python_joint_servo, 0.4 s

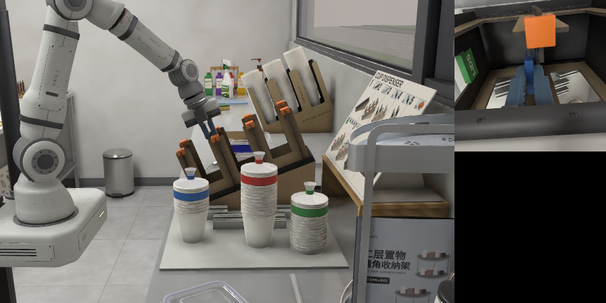R joints -35 11 118 -22 34 -41, 492 248 203, 38 2 -92, 92 4 38, 8. Torso joints 556. Camera 602 -1214 573, -5 96 -26, 100 5 -1
arm.servo_j([-0.614, 0.189, 2.061, -0.382, 0.589, -0.714])
arm.gripper.move(0.008)
torso.move(0.556)

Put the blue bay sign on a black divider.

arm.servo_j([-0.607, 0.211, 2.041, -0.378, 0.586, -0.723])
arm.gripper.move(0.000)
